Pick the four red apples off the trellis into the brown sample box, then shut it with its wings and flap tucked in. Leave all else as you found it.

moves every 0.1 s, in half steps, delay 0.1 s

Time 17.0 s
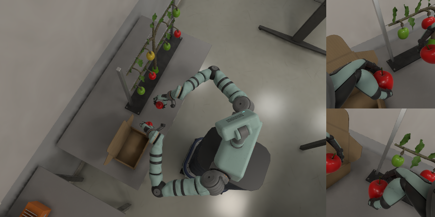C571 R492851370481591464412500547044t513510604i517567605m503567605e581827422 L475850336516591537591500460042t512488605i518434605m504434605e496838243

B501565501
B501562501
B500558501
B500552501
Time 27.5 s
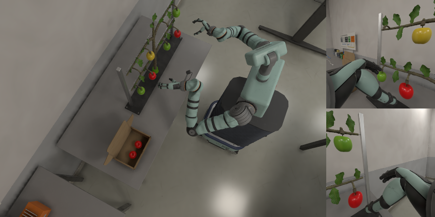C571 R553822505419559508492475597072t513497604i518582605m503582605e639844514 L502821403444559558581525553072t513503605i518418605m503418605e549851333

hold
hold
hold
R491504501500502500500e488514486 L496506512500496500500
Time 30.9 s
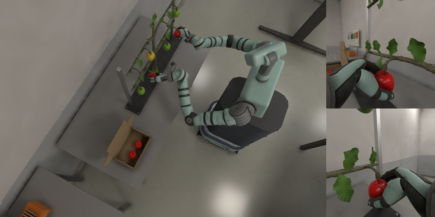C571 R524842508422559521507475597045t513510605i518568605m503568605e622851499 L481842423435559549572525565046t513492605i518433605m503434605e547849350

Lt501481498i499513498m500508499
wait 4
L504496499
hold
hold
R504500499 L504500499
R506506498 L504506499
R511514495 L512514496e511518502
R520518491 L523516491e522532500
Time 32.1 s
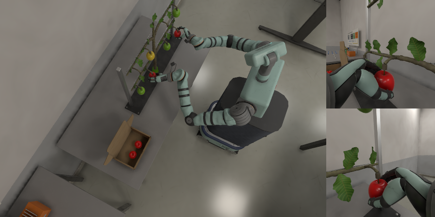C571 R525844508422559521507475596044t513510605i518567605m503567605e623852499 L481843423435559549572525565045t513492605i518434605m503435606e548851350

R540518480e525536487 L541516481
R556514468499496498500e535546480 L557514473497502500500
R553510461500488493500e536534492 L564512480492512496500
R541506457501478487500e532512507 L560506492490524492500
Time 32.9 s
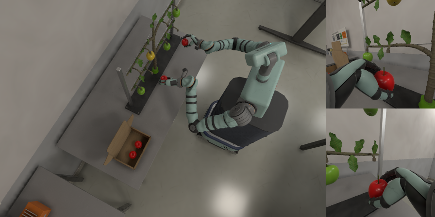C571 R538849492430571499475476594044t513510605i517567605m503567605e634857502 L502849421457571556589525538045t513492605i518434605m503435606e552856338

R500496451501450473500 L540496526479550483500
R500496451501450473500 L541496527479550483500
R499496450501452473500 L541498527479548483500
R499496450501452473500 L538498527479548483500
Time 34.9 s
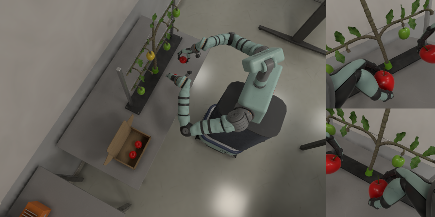C571 R532851455480591464412500547044t512510605i517567605m503567605e619843495 L516850421517591537591500459045t512492604i518434605m504435605e536842327

B500547500
B500552500
B500557500
B500561500
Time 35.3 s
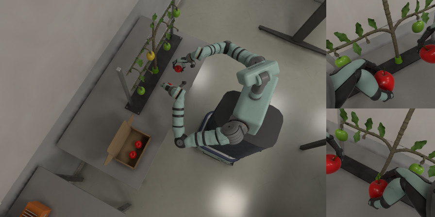C571 R522851435480591464412500547044t512510605i517567605m503567605e609843474 L506850401517591537591500459045t512492604i518434605m504435605e526842306

B500564500
B500566500
B501568500
B501570500
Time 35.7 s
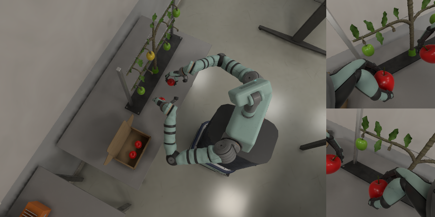C571 R511851411480591464412500547044t512510605i517567605m503567605e599843455 L494850377517591537591500459045t512492604i518434605m504435605e516842287

B500571500
B500571500
B500570500
B500569500
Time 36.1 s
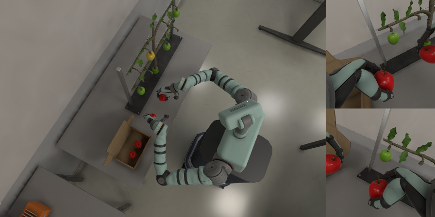C571 R497851383480591464412500547044t512510605i517567605m503567605e585843427 L480850349517591537591500459045t512492604i518434605m504435605e502842259

B500568500
B500565500
B500561500
B500557500
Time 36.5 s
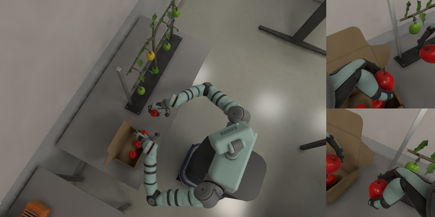C571 R483851356481591464412500547044t512510605i517567605m503567605e572843400 L467850322517591537591500459045t512492604i518434605m504435605e489842232

B500553500
B500549500
B500543500
B500537500
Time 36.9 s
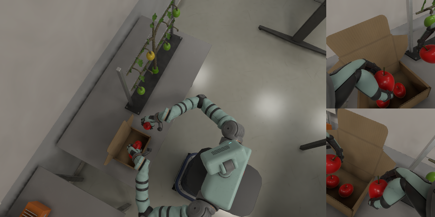C571 R472851334481591464412500547044t512510605i517567605m503567605e560843374 L456850299517591537591500459045t512492604i518434605m504435605e476842206

B500532500
B500525500
Lt502481498 B500518500
B500512500
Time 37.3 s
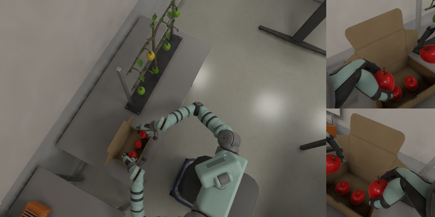C571 R467851323481591464412500547044t512510605i517567605m503567605e555843364 L451850289517591537591500459045t512492604i518434605m504435605e471842196

hold
hold
hold
hold
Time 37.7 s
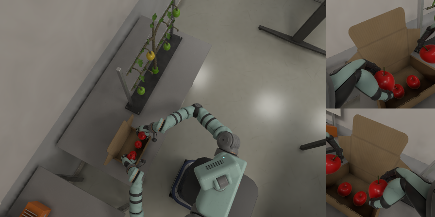C571 R467851323480591464412500547044t512510605i517567605m503567605e554843363 L450850289517591537591500459045t513492605i518434605m504435605e471842195

hold
hold
R490506500505500497500 L492506503497500502500
R476518504509498496500 L481518511491502504500
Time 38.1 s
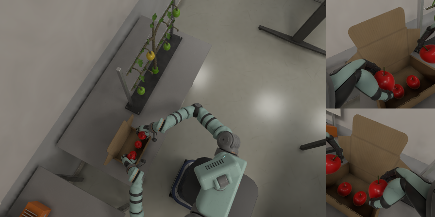C571 R467851322481592465412500547044t512510605i517567605m503567605e554843363 L450851288516592537591500459045t513492605i518434605m504435605e471842195

R459534507515496494500 L464534518484504509500
R447550508520496491500 L453550523481504511500
R454566508518496490500 L458566520482504510500
R469578505513498494500 L473576514487504506500
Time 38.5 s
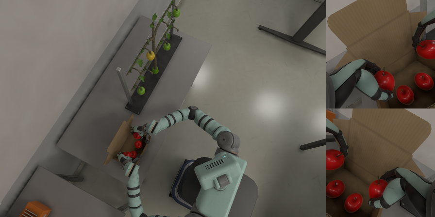C571 R457861325488596475411500545044t512510605i517567605m503567605e547843358 L441861293512596525590500457045t513492605i518434605m504435605e471842201

R487582502 L489580505493502505500
R500580500503500500500 L500576500
R503564498 L504562499
R503546500501500502500 L502544499
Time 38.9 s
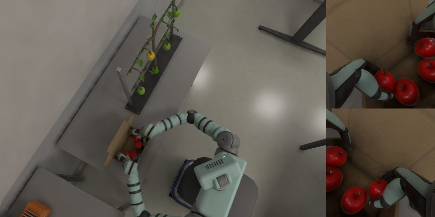C571 R454879325491597479410501544044t512510605i517567605m503567605e547849353 L439878294510597520590500455045t513492605i518434605m504435605e474848203

R503528500 L502526499
R502512499t502514498i500491499m500495499 L503512498t500486499i500509499m500505499
R503504498t501505500i500497500m500498500 L502504499t500495500i500503500m500502500
Rt500499500i500501500m500501500 Lt500501500i500499500m500499500
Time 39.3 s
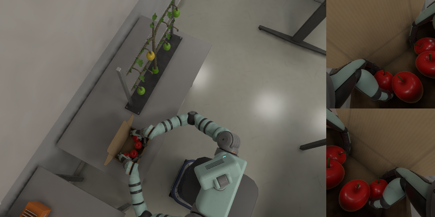C571 R454885325490597480410500544044t513510605i518567605m503567605e549852352 L438884294510597520590500456045t513493605i518434605m503435605e476851203

R502500499t499499500i500501500m500502500 Lt500501500i500499500
Rt499498500i500501500m500502500 Lt500501500i500498500m500498500
Rt499498500i500502500m500503500 Lt500502500i500498500m500497500
Rt500495500i500505500m500505500 Lt500505500i500493500m500493500
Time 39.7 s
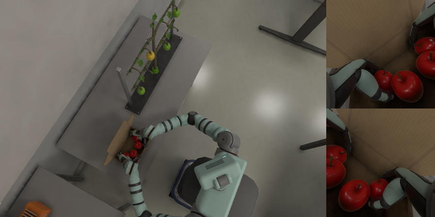C571 R454885325490597480410500544048t513508605i518569605m503569605e549852352 L438884294510597520590500456049t513495605i518432605m503433605e476851203

Rt500493500i500508500m500507500 Lt500506500i500491500m500490500
Ri500506500 Lt500503500i500493500
Rt500497500
L502496499t500499500
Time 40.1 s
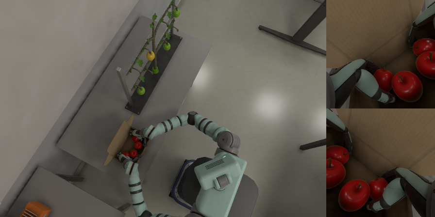C571 R454885325490597480410500544062t512502605i518576605m503576605e549852352 L438884294510597520590500456063t513499605i518423606m503424605e476851203

hold
hold
hold
hold
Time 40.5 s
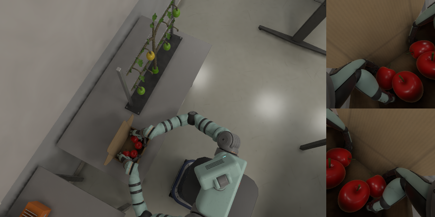C571 R454885325490597480410500544063t512501605i518577605m503576605e549852352 L438884294510597520590500456063t513499605i518423606m503423605e476851203

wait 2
R502486499 L500492497
R504472499t500502500i500497500m500497500 L500486497
R508450497t500504500i500495500m500495500 L502478499
R511428495t500507500i500493500m500492500 L503472500t500498500i500502500m500503500
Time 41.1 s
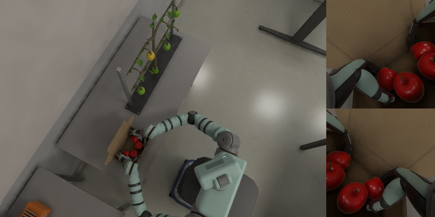C571 R454881325490597480410500544060t512502605i518575605m503575605e548851352 L438882294510597520590500456063t513499605i518423606m503423605e476851203

R518406497493500505500t500511500i500489500m500489500 L504466499t500496500i500507500m500505500
R524396503486498512500t500511500i500489500m500489500 L505462497t500495500i500504500
R523394516475496520500t500510500i500495500m500495500 L508454494t500496500i500504500m500505500
R521398527463494528500t500503500i500496500m500496500 L514450492t500494500i500506500m500507500
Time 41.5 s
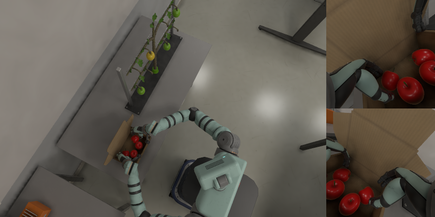C571 R458858326482593469410496543035t513515605i518563605m503562605e551845359 L439874293510597521590500456054t513494605i518428606m503428605e474848203

R521400534458494534500t500503500 L519452489502500499500t500489500i500511500m500512500
R519402538456494535500i500497500 L521454485505500497500t500489500i500511500m500505500
R519402538455494536500t501508498i500494499m501497499 L526466474511500495500t500491500i500505500m500506500
R515406536456494535500t500501500i500499500m501500500 L531480464516500491500t500497500i500503500
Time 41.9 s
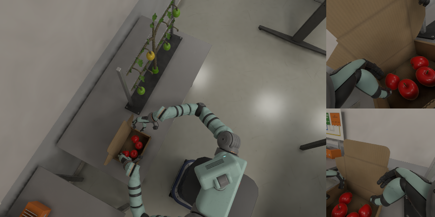C571 R461839332464575444410488542031t513517605i518560605m503560605e559845364 L443865291511597524590501456034t513485605i518439606m503437606e473846200

R499412537461494532500i500501500m500501500 L532488458521500488500t500501500i500502500m500501500
R479422536469496526500 L532492455522500487500t500496499i500505499m500502499
R455438536480498517500t500499500 L534496457521500488500t500498500i500501500m500501500
R436454535490500510500 L531496461520500491500i500499500m500501500
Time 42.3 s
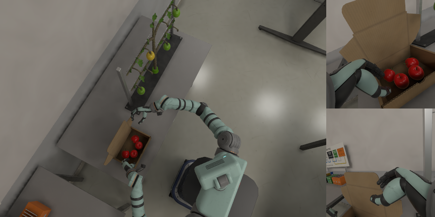C571 R459820340454549427412480542030t513518605i518560605m503561605e562846366 L450863282519591538590500456028t513481604i518442605m503440605e476849188

R442468526 L523496470516500491500
R463480516 L515496480510502493500
R484490509500502500500 L510496490505502497500
R497496502 L505498497502500499500
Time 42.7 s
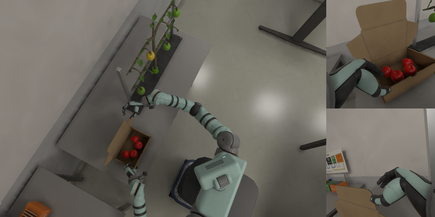C571 R448815345453546425412479543030t513518604i518560605m503561605e552840363 L454863277523585547590500456028t513481605i518440605m503440605e481852178

hold
hold
R499500491t500502500i500499500 L502504503t500499500i500501500m500501500
R493506483t501510498i500494499m500497499 L506514508t500497500i500503500m500503500
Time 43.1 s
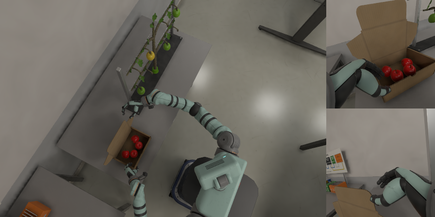C571 R447815345452546425412479543030t513518604i518560605m503561605e551839363 L455863277524585548590500456028t513481605i518440605m503440605e481853177

R487512475t500505500i500495500m500496500 L508524511t500495499i500503499m500502499
R482514467 L511532516t501483495i499511497m500505498
R482516464m500496501 L513532518t500498500i500502500m500501500
R484516467t501510497i500493498m500497499 L511530516t501490497i500507498m500504499
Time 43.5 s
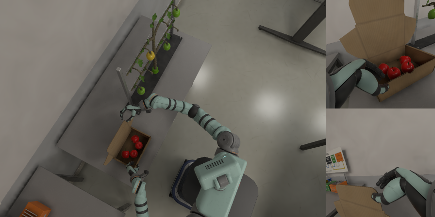C571 R444818339452546425412479543020t513523604i518555605m503557605e549841361 L456869280524585547590500456012t514471603i517448604m504444604e483856179

R487510475t500501500i500499500m500499500 L508522511t499506502i500497501m500500501
R492504486t500498500i500501500 L506512508t500497500i500502500m500501500
R497500492m500500501 Lt499507502i500496502m500499501
R502498496 L503498500
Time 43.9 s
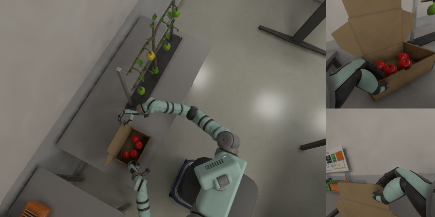C571 R441821335452546425412479543017t513525604i518554605m503556605e547842358 L457874283524585547590500456012t513471603i518448604m504445605e485859182

Rt500499501
R503498500t500501501i500499501m500497500 Lt500498500i500503500m500502500
Rt500504501i500497501m500495500 Lt500495500i500506500m500505500
Rt500505500i500496500m500494500
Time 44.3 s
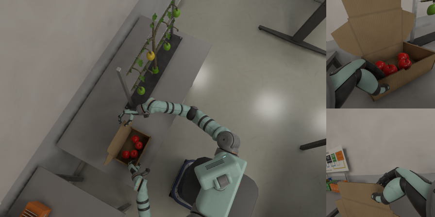C571 R441821335452546425412479543016t513524605i518554606m503553606e547843358 L458874283524585547590500456013t513473604i518448606m504447605e485860182

Rt500506500i500494500m500494500 Lt500496500i500506500m500505500
Rt500506500i500494500m500494500 Lt500496500i500506500m500505500
Rt500505500i500494500m500494500 Lt500496500i500506500m500505500
Rt500506500i500493500m500494500 Lt500496500i500505499m500505500
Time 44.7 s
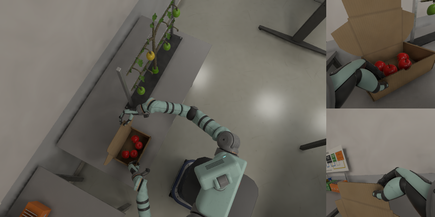C571 R441821335452546425412479543004t513530605i518548606m503546606e547843358 L458874283524585547590500456003t513469604i518454606m504452605e485860182

Rt500506499 Lt500496500i500502499m500505500
Rt501515494i499490495m500496497 Lt500493498i499507498m500502499
Rt503528485i498482490m501492494 Lt502479490i498516493m500505496
Rt505537475i497475484m501488491 Lt505467480i497525486m501510493
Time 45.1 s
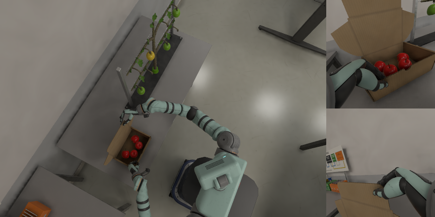C571 R441821335452546425412479543000t513533605i518545606m503543605e547843358 L458874283524585547590500456000t513467605i518456606m503455605e485859182

Rt505535477m501489493 Lt505465477i497527484m501512493
Rm501487493
Rt504534478i497474485 Lt505466478i496527484
hold
